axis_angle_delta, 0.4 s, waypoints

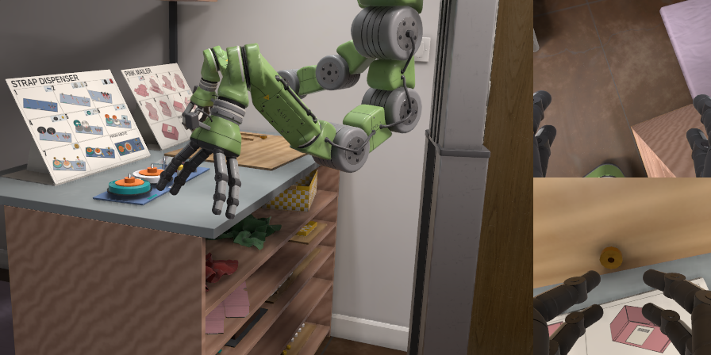R 661 -528 74, 29 -18 -94, 54 84 0, 39, tips 18 -27 147, 18 27 147, -18 27 147, -18 -27 147. L 425 541 133, 30 30 -91, 82 -57 8, 126, tips 18 74 147, 18 -74 147, -18 -74 147, -18 74 147. Base. Camera 182 1621 449, 10 -96 -24, -99 -11 3

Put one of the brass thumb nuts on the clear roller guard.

right position: -0.1 -1.7 -1.6; rotation: -0.11 -0.10 -0.99 1.7; gripper: 3.9; thumb: 0.0 0.0 0.0; index: 0.0 0.0 0.0; middle: 0.0 0.0 0.0; ring: 0.0 0.0 0.0
left position: 0.0 0.0 0.0; rotation: -0.74 0.65 0.16 0.1
base: 0.0 0.0 0.0
